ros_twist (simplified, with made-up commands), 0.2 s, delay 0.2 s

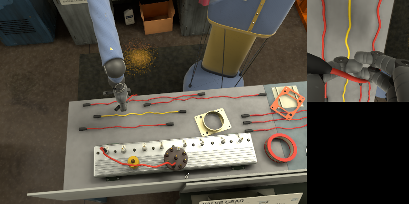R 741 -465 106, -1 0 -100, -90 -43 1, 0, tips 0 -3 155, 15 3 157, -15 2 158. Base. Camera 1197 -87 1350, -38 -17 -91, -35 94 -3

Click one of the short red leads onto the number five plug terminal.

twist: {linear: {x: 0.000, y: 0.000, z: 0.000}, angular: {x: 0.00, y: 0.00, z: 0.00}}
gripper: {position: 0.000}
thumb: {thumb_x: 0.000, thumb_y: 0.000, thumb_z: 0.000}
index: {index_x: 0.000, index_y: 0.000, index_z: 0.000}
middle: {middle_x: 0.000, middle_y: 0.000, middle_z: 0.000}
cmd_vel: {linear: {x: 0.000, y: 0.000}, angular: {z: 0.00}}
